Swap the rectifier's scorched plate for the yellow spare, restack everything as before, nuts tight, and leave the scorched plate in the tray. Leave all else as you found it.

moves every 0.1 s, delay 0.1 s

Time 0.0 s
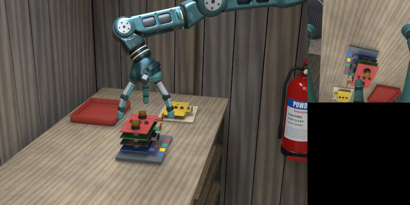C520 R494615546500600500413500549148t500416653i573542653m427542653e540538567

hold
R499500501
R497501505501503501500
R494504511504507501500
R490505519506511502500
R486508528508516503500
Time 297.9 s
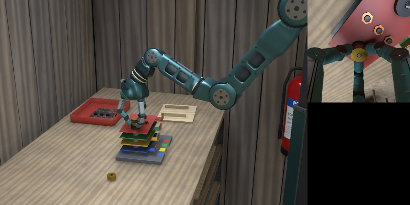C520 R483646595500600500600500492024t500480651i518510651m483510652e557610567

R501500500501486499500t500499500i501501500m499501500
R501500500501459500500t500498500i501501500m499501500
R501500501500446500500t500499500
R500500500499443500500
R499500500499443500500
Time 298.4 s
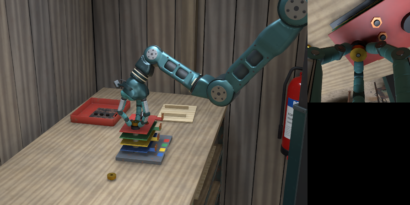C520 R484646595500600501592500540029t500477652i520512652m481511652e555608570

R499500500500446500500t500498501i499500501m501499501
R500499500500461501500t500499500i499500500m501499499
R500499500500482500500t500504499i494497498m507496497
R500500500500514500500t500510496i488493494m513493493
R500500500500541500500t500512495i485491492m515491492
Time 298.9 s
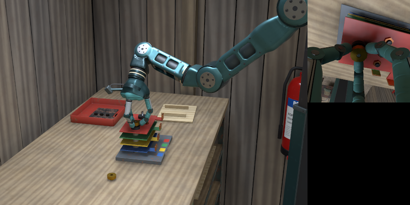C520 R483646595500600500549500587026t500478651i519511652m483510652e548600577

R500499499500555500500t500510496
R500499499500557500500
R500499499500557501500
R500499499500554501500t500507497i490494495m511494494
R500499499501539501500t500502499i497498498m504498498
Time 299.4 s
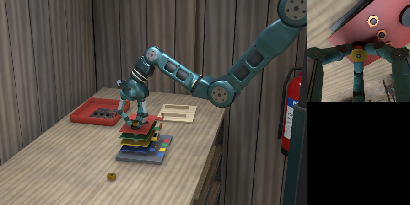C520 R483646595500600499600500509024t500480651i518510651m483510651e556609569

R500499499501519500500t500499500i501500500m499500500
R500499500501487500500t500499500
R500500500500459500500
R500500500500446500500
R500500501500443500500
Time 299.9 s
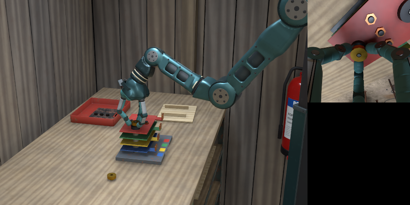C520 R484646595500600500598500520027t500478651i519511651m482510651e556610568

R500500501500443500500
R499499500500446500500t500497501i502501501m500500501
R499499499500461500500t500502500i496498499m504498499
R500499500500482500500t500507498i490494496m510494496
R500500501500514500500t500512495i485491492m516491491
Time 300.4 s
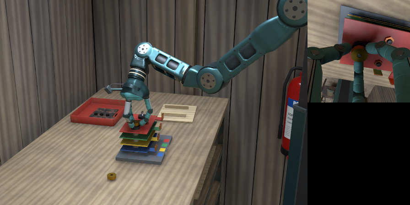C520 R483646595500600500548500588027t500478652i519511652m482511652e548600576

R500500501500541500500m515491492
R500500500500554500500t500504498i492495496m509495495
R500499500500557501500t500505498i491495496m510494495
R500499500500557501500t500506498i489494495m511493494
R500499500500554501500t500505498i491495496m509495496
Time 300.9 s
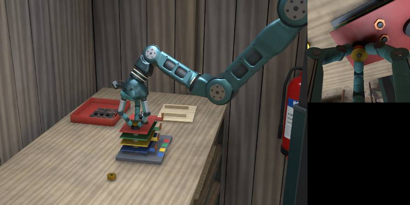C520 R483646595500600500592500538024t500480651i518510651m483510651e555608571

R501499500500539500500t500502499i497498499m503498499
R501500500500518500500t500499500i501500500m499500500
R501500500500486500500t500499500
R501500500500459500500
R500500501500446500500
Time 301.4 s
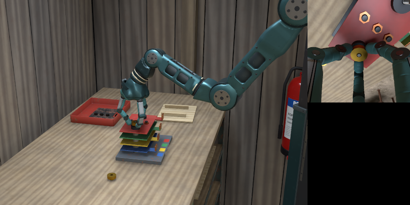C520 R483646595500600500600500501027t500478651i519511652m481511652e557611566

R500500500500443500500
R500500500500443500500t500501499
R500500500500446500500t500498501i500500501m499501501
R499499500500461500500t500500501i499499500m502499500
R499499500499478500500t500505499i492495497m509495497
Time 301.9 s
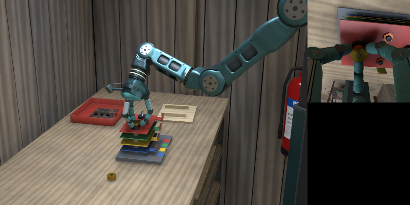C520 R483646595500600500554500584029t500477652i520512652m481511652e550602576

R500500500499491500500t500511496i486492493m515492493
Rt500509496i488493494m513493493
hold
hold
R500499500501523500500t500510495i485492492m516491491
R500499500501546500500t500511495i484491491m517490490
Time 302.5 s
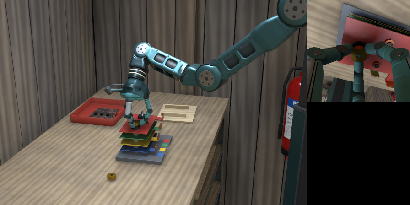C520 R483646595500600500543500590024t500480651i518510651m483510652e547599577

R501499499500556500500i484491491
R501499499500557501500t500513494i482490490m519489489
R501499499500557501500
R500499499500554500500t500510496i486492493m515492492
R500499499500539500500t500503499i495497498m505497498
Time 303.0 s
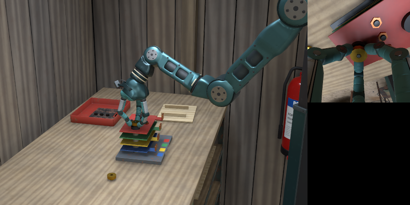C520 R483646595500600500598500518023t500480651i517510651m483510651e556609569

R500499499501518500500t500499500i501500500m499500500
R501499499501486500500t500499500i501501500
R501500500500459500500t500499500m499500500
R500500500500446500500
R500500501500443500500t500500499
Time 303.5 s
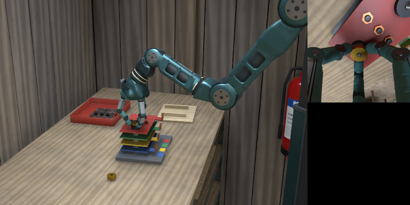C520 R484646595500600500599500511027t500478652i520511652m482510652e556610568

R500500501500443500500m500500499
R499500500500446500500t500498501i502501501m501499500
R499500500499461500500t500504499i494496498m507496497
R500499500499482500500t500511496i486492493m515491493
R500499501500514500500t500516493i480488489m521488488
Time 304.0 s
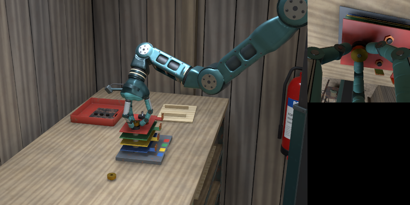C520 R483646595500600500550500586028t500477652i520511652m481511652e548600577

R500500501501541500500t500510496i484491491m517490491
R500499500501555500500t500508497i486492493m514492492
R500499501500558500500t500509496i484491492m516491491
R500499501500558501500t500511495i482490490m518490490
R500499501500554501500t500509496i485492492m515492492
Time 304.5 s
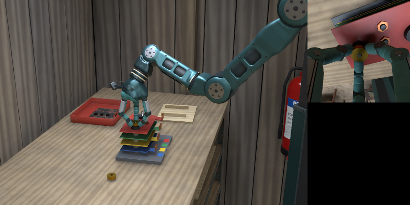C520 R483646595501600500592499538023t500481651i518510651m483510651e554608571

R501499500501539501500t500503499i495497498m505497498
R501499500501518500500t500499500i501500500m499500500
R501500500500487500500t500499500i501501500
R501500500500459499500t500499500m499500500
R501500501500446500500
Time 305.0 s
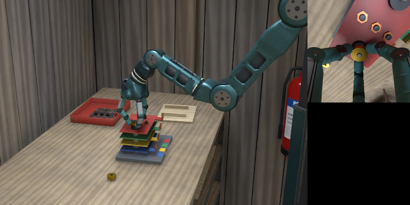C520 R483646595500600500600500492027t500479651i520511652m482511652e557611566

R500500500500443500500
R500500500500443500500t500501499
R500500500500446500500t500498501i499500501m501499501
R499499500499461500500t500501500i498499499m503498499
R499499500499482500500t500508497i489494495m511493494
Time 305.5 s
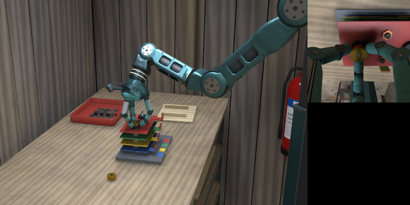C520 R484646595500600501561499580028t500478651i520511652m481511652e550602575

R500500500500514500500t500515494i481489490m518489489
R500500500500541500500t500512495i483490492m517490491
R500499500500555500500i485491492
R501499499500557500500
R501499499500557501500t500512494i483490490m518489489
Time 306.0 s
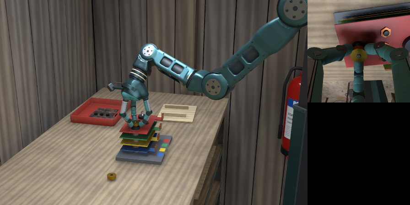C520 R483646595501600500583500556023t500480651i518510651m483510651e553606573

R500499499500554501500t500510496i486492493m515492492
R500499499501539500500t500503499i495497498m505497498
R500499499501519500500t500499500i501500500m499500500
R500499500500487500500t500499500m499501500
R500500500500459500500t500499500i501500500
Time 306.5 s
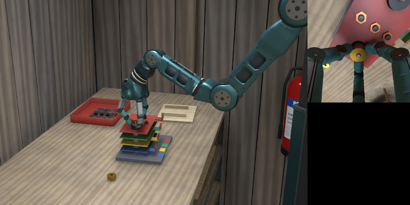C520 R483646595500600500599500483025t500479651i519511652m483510652e557611566

R500500500500446500500
R500500500500443500500
R500500501500443500500t500501499
R500500501500446500500t500501501i501501501m499501501
R499500500500461500500t500501500i497498499m503498499
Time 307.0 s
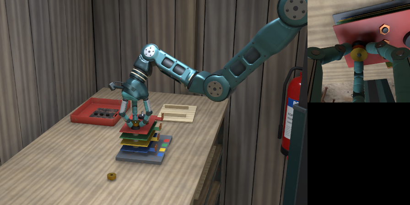C520 R484646595500600500575500566028t500478651i520512652m482511652e552604574

R499499500500482500500t500508497i489493495m511493495
R500499500500513500500t500513494i482490490m518489490
R500499500500540500500t500509496i487493493m514492492
R500499500500553500500i488493494
R500499500500555501500t500510496i486492493m515491492
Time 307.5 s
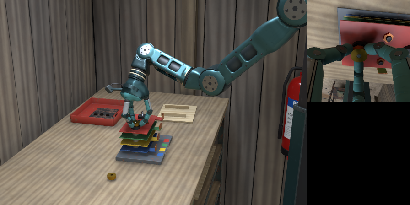C520 R483646595501600500569499573023t500480651i517510651m483510652e551603575

R501499500500554501500t500512494i484491491m517490490
R501499500500550501500t500513494i482489490m519489489
R500499498500538500500i483490490
R500499498500524500500t500510495i487493493m515491492
R500499498500514500500t500503499i496498498m506497498
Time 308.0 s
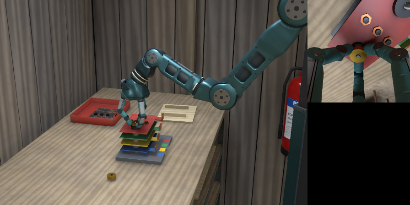C520 R483646596500600500600500493023t500480651i516509651m482510652e557611567

R500499498500508500500t500499500i501500500m500500499
R499499498500504500500t500499500i501501500m499500500
Rt500499500i501500500m499501500
hold
hold
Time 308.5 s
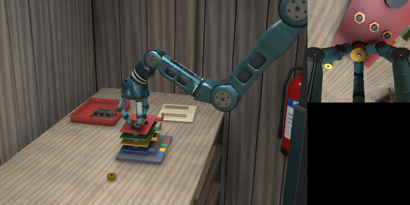C520 R483646595499600500598501479028t500478651i520511651m481511652e557611565

R501492500t500498500i500500499m498501500
R500483499i501501499
R498475496500499500500
R497474490500497499500t500498500i503502501m497502500
R492481480500493499500t500497500
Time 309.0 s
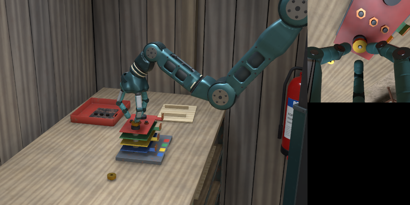C520 R483638594499600500598501480031t500476651i520512651m479512652e555610566

R487492470500490500500t500497501i503502502
R483499460500487500500i502501501m498501500
R481500454500484500500t500498501
R480499451500483500500
R480501451500483500500
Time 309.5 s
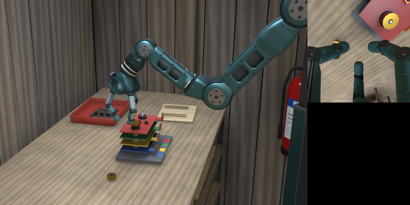C520 R475635575500600500600500502038t500472652i524514652m476514652e550608560

R481507455500485500500
R483515461500487500500
R488524470499490500500
R492531480499493501500
R496535490500496501500
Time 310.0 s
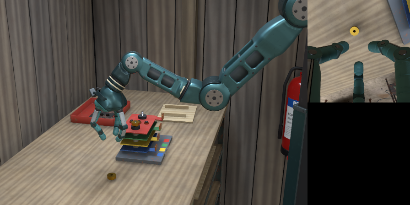C520 R466642555501600500597499526039t500472652i524514652m476514652e545605552

R498536495
R499537498
R500536500
R500529500
R500520500
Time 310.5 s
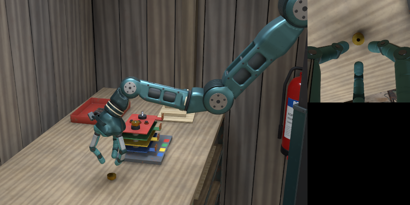C520 R465661553500600500596500528039t500472652i524514652m476514652e548607551

R500510500
hold
hold
R500500500
R500501500
R500506500
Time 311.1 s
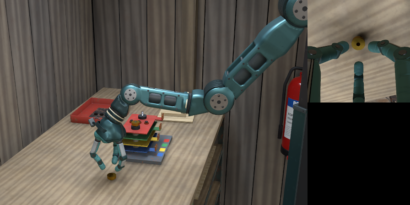C520 R465665553500600500596500528039t500472652i524514652m476514652e548608550

R499512500
R499516500
R500516500500499500500
R500514500
R500510500
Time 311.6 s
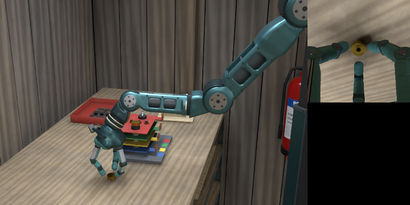C520 R465671553500600500596500529039t500472652i524514652m476514652e548607551

R500506500
hold
hold
Rt500503500i498499500m501499500
Rt500505500i496498500m503498500
Rt500505500
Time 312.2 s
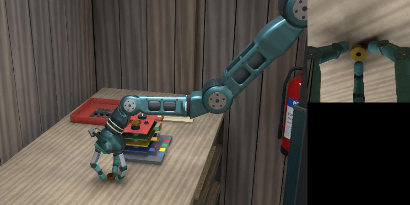C520 R465674553500600500596500529038t500472652i523514652m476514652e547607551

Rt500505500i496498500m503498500
Rt500504500i496498500m503498500
Rm503498500
Rt500501500m503498501
Rt500503499i496498498m503499499
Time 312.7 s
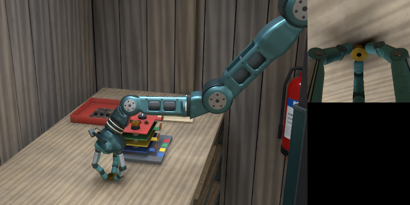C520 R465674553500600500596500529027t500479653i519511653m480511652e547607551

Rt500507497i492495496m506496497
Rt500508496i490494495m508495495
hold
Rt500507497
Ri490494495m508495496
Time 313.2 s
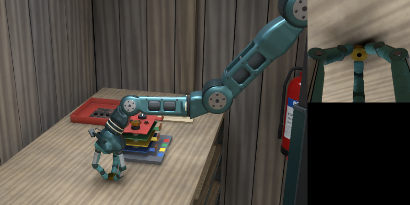C520 R465674553500600500596500529024t500481652i518510652m482511651e547607551

Rt500507497
hold
R500498500t500508497i489493495
R500491500m509495496
R500482500
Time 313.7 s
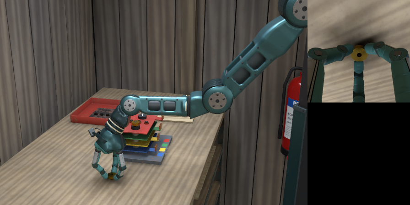C520 R465674553500600500596500529024t500481652i518510652m482511651e547607551

R500470500i488493494
R501462500t500509496i488492494m510494495
R501458500t500510496i487492493m511494495
R500458500
R500458503i487492493
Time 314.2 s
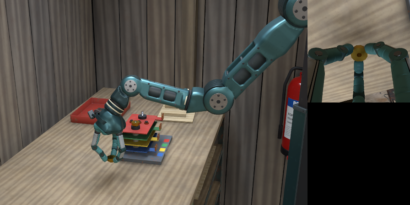C520 R465656553499600500596501529024t500481652i518510652m482510651e548608551

R502459507500498499500
R506462516500496499500
R509467525500493500500
R513477536499490500500
R516488545499488499500
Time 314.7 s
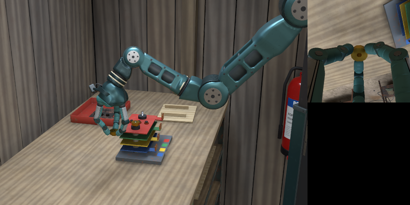C520 R468637561499600500593501536024t500481652i517510652m482510651e545605554

R517495550500487499500
R517499551500487500500
R518500550500487500500
R518500550500487500500
R518500550500487499500
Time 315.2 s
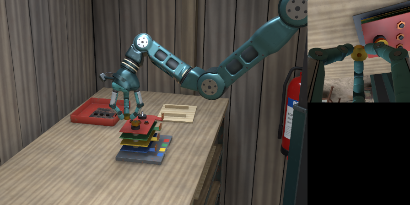C520 R477635587500600500582500557024t500481652i517510652m482510651e547603569

R518500550500487499500
R517499549501487500500
R516500547501487500500
R514503540500489500500
R511505531500492500500
